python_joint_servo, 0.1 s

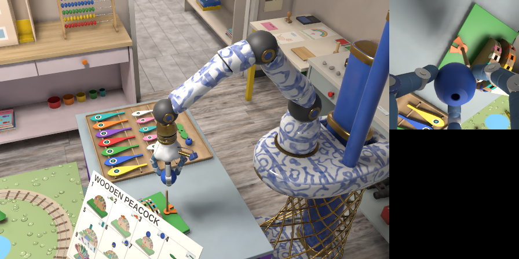R joints -7 33 -7 93 7 55 -15, 554 22 178, -1 3 -100, 98 22 0, 47, tips 0 -30 146, 28 16 146, -28 17 146. Torso joints 548. Base. Camera 836 960 1140, -29 -73 -62, -94 35 2
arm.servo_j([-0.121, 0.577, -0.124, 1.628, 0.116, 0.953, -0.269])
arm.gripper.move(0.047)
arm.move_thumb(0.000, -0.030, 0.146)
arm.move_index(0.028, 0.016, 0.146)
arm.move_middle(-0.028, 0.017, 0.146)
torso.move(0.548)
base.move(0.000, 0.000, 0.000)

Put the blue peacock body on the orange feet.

arm.servo_j([-0.161, 0.597, -0.129, 1.597, 0.097, 0.943, -0.223])
arm.gripper.move(0.032)
arm.move_thumb(0.000, -0.023, 0.144)
arm.move_index(0.019, 0.011, 0.144)
arm.move_middle(-0.020, 0.011, 0.144)
